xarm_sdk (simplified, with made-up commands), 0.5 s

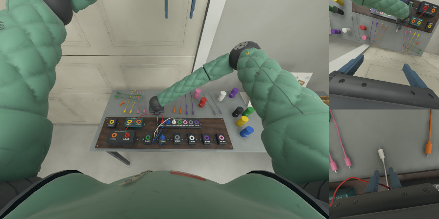R 646 61 50, 26 2 -97, 7 -100 0, 27. L 841 -68 634, 0 0 -100, 0 100 0, 110. Base. Head 0 54. Camera 141 1 815, 58 0 -82, 0 -100 0
right.set_servo_cartesian([646.5, 60.9, 49.8, 179.8, -15.1, 4.0])
right.set_gripper_position(211)
left.set_servo_cartesian([840.7, -67.6, 634.2, 180.0, -0.1, -180.0])
left.set_gripper_position(850)
base.move(0.0, 0.0, 0.0)
head.move(0.1, 54.1)

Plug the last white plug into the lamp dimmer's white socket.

right.set_servo_cartesian([675.8, 60.5, 23.4, 180.0, -27.9, 7.1])
left.set_servo_cartesian([841.0, -68.7, 634.3, 179.8, -0.1, -180.0])
head.move(0.0, 54.0)
